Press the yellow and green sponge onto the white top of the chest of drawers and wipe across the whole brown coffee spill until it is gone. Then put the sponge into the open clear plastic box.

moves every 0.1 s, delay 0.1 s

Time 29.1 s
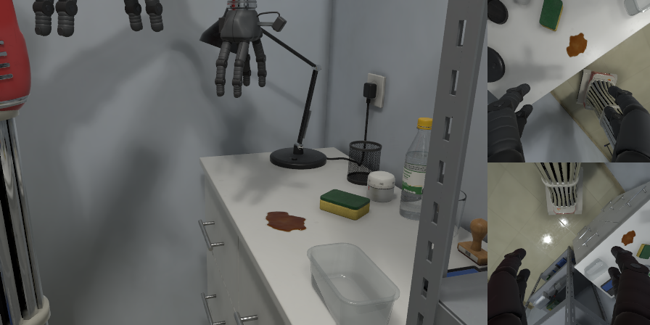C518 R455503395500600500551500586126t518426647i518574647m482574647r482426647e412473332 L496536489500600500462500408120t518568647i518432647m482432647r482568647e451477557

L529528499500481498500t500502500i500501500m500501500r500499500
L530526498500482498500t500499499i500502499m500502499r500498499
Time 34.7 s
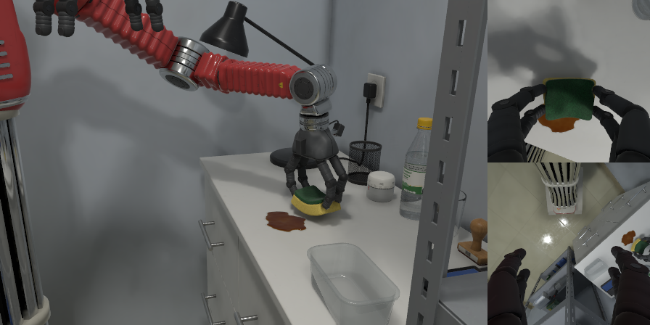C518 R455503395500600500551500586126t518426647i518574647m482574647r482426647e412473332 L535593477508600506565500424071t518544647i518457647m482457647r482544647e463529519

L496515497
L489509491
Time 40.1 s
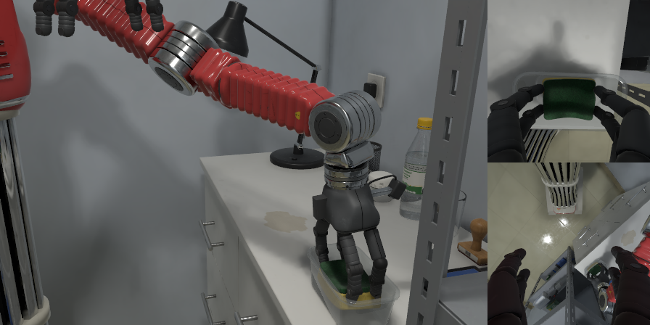C518 R455503395500600500551500586126t518426647i518574647m482574647r482426647e412473332 L536594398510599503524500403079t518548647i518453647m482453647r482548647e471519452

Li500492500m500492500r500507500
Lt500502500i500497500m500496500
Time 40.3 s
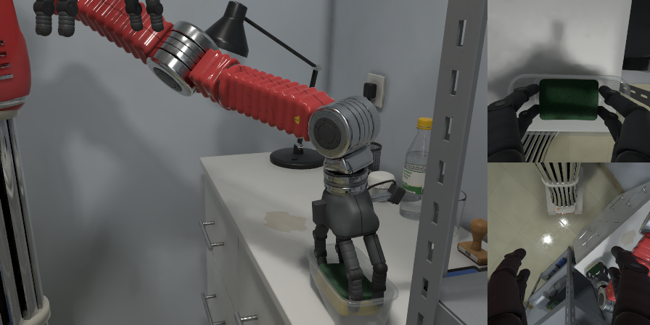C518 R455503395500600500551500586126t518426647i518574647m482574647r482426647e412473332 L536595398510599502524500403094t518555647i518445647m482446647r482555647e471519452

Li500499499m500498499r500502499
hold
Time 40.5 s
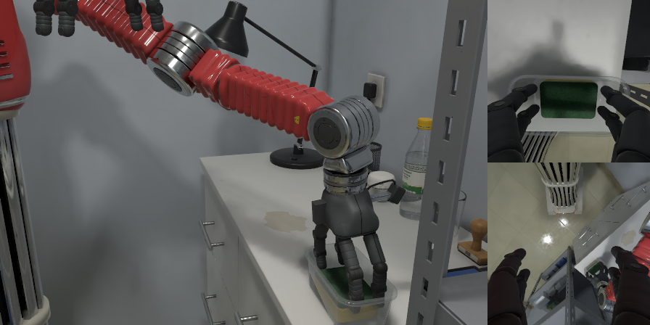C518 R455503395500600500551500586126t518426647i518574647m482574647r482426647e412473332 L536595398510599502524500403097t518557647i518443647m482443647r482556647e471519452

L499492501
L499480501
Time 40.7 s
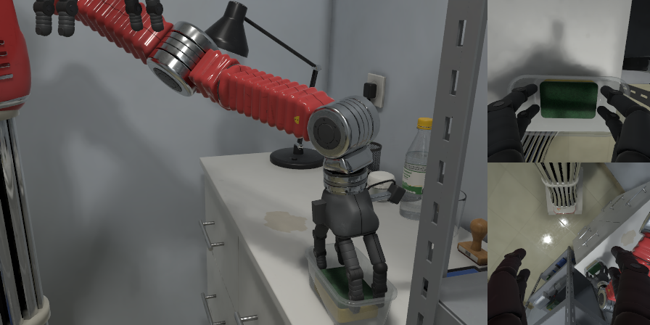C518 R455503395500600500551500586126t518426647i518574647m482574647r482426647e412473332 L536595398510599502524500403097t518556647i518444647m482444647r482556647e471519452

L499469501t500504500i500496500m500495500r500504500
L498464501t500506500i500493500m500494500r500506500e505498511
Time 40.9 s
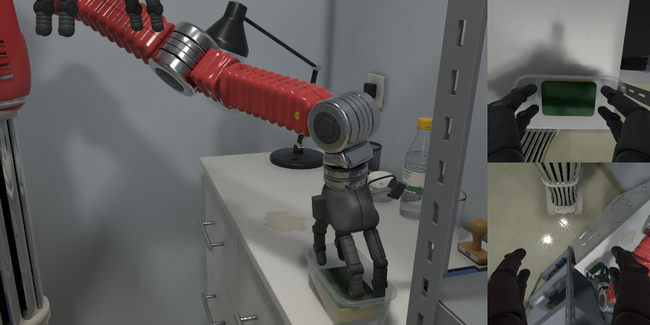C518 R455503395500600500551500586126t518426647i518574647m482574647r482426647e412473332 L536591398510599502524500403098t518557647i518443646m482443646r482557646e472519454

L493461504t500506500m500494500r500506500e505502516
L484459509e506505526
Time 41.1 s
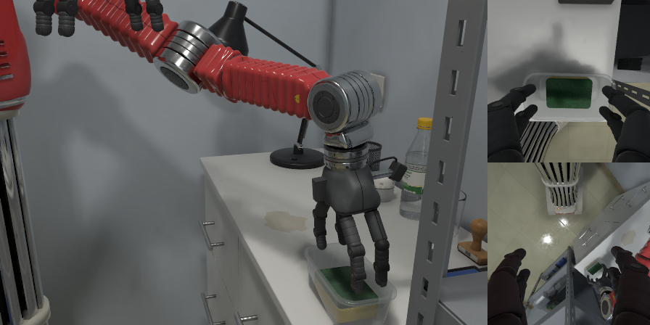C518 R455503395500600500551500586126t518426647i518574647m482574647r482426647e412473332 L536586398510599502524500403102t518559647i518441646m482440647r482559646e473519457

L479460514e508502534
L478465514e509497531
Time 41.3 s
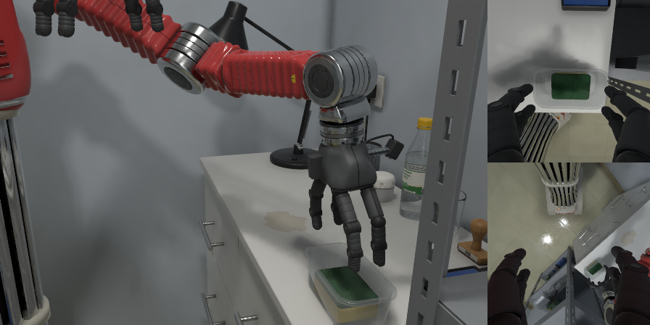C518 R455503395500600500551500586126t518426647i518574647m482574647r482426647e412473332 L533576400510599502524500403111t518563647i518437646m482436647r482564646e474520462

L482475511e507495523
L490488505
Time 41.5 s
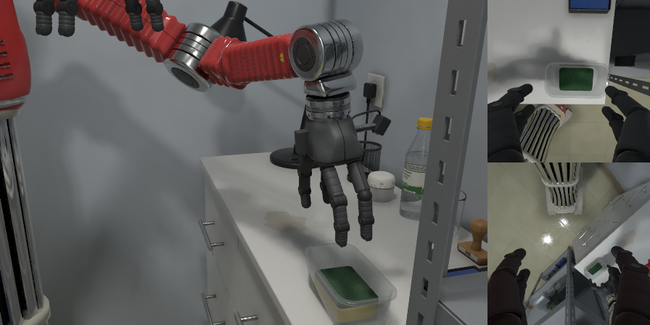C518 R455503395500600500551500586126t518426647i518574647m482574647r482426647e412473332 L529569403511599502524499403111t518564647i518436646m482436646r482564646e476519469

hold
hold
